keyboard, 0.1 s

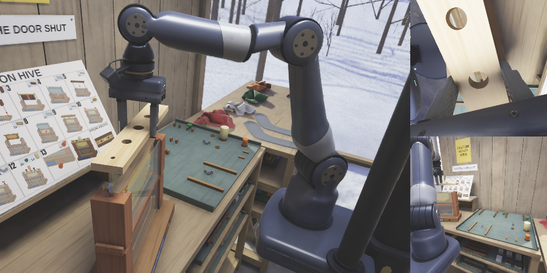R -126 276 589, 0 100 0, -99 0 13, 57. Base. Camera 639, 4 43 90, 100 -9 0

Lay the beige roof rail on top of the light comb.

> a1 f6 s1 x10
